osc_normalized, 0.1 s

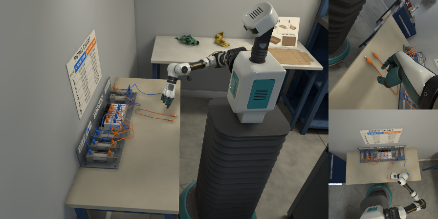R 352 -288 926, 22 -4 -97, 14 99 -1, 14, tips 15 27 124, 15 67 126, 7 44 74, -10 40 66, -21 39 59. Base. Camera 467 962 1864, -6 -79 -61, -100 6 2

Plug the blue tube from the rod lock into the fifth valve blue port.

[-0.041, 0.039, -0.013, 0.000, 0.000, 0.000, 0.72, 0.000, 0.000, 0.000, 0.000, 0.000, 0.000, 0.000, 0.000, 0.000, 0.000, 0.000, 0.000, 0.000, 0.000, 0.000, 0.000, 0.000, 0.000]
